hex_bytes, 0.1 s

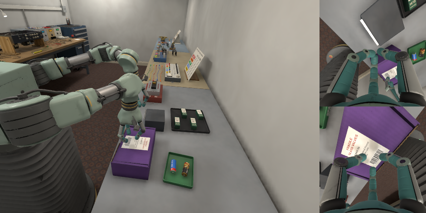R -93 460 483, 0 100 0, -100 0 9, 36, tips 0 -26 147, 23 13 147, -22 13 146. L -78 422 685, 21 98 -2, 97 -21 -9, 6, tips 0 21 147, 6 2 144, -5 2 144. Base. Camera 576, 4 53 85, 100 -7 0

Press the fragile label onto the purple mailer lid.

8097F883D800800800BE9800800800800800800800800800800800800800800800F26800800800800800800800800800800800800
